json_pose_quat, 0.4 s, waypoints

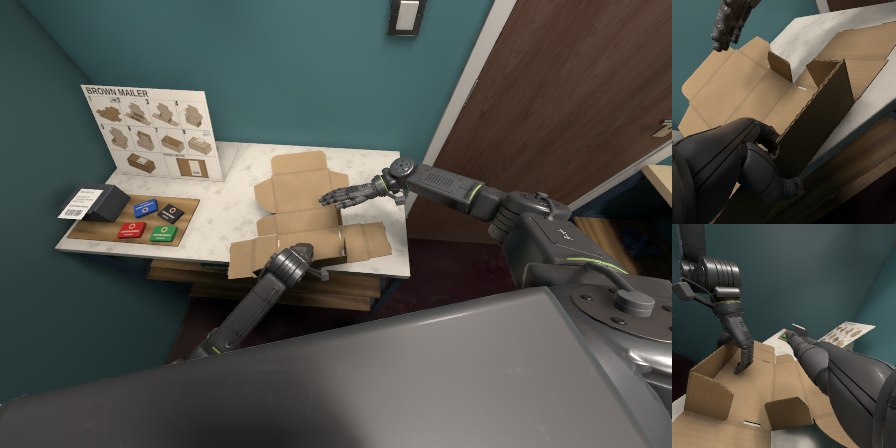R 469 -115 98, -29 44 -85, 28 89 37, 25, tips 46 87 62, 23 121 81, 3 129 86, -15 122 82, -34 103 72. L 370 23 17, -9 2 -100, -96 25 9, 36, tips 13 -17 104, 18 -68 105, 3 -63 105, -10 -59 102, -23 -61 92. Base. Camera 117 -14 669, 50 -10 -86, -19 -98 0
{"right": {"position": [0.469, -0.115, 0.098], "rotation": [0.175, -0.108, -0.956, -0.211], "gripper": 0.025, "thumb": [0.046, 0.087, 0.062], "index": [0.023, 0.121, 0.081], "middle": [0.003, 0.129, 0.086], "ring": [-0.015, 0.122, 0.082], "little": [-0.034, 0.103, 0.072]}, "left": {"position": [0.370, 0.023, 0.017], "rotation": [0.032, 0.612, -0.789, -0.035], "gripper": 0.036, "thumb": [0.013, -0.017, 0.104], "index": [0.018, -0.068, 0.105], "middle": [0.003, -0.063, 0.105], "ring": [-0.010, -0.059, 0.102], "little": [-0.023, -0.061, 0.092]}, "base": [0.000, 0.000, 0.000]}

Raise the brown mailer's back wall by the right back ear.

{"right": {"position": [0.471, -0.104, 0.099], "rotation": [0.342, -0.169, -0.902, -0.205], "thumb": [0.047, 0.087, 0.062], "index": [0.022, 0.120, 0.082], "ring": [-0.015, 0.121, 0.082]}, "left": {"position": [0.368, 0.026, 0.009], "rotation": [0.037, 0.613, -0.788, -0.048], "gripper": 0.033, "thumb": [0.013, -0.018, 0.104], "index": [0.018, -0.065, 0.105]}}
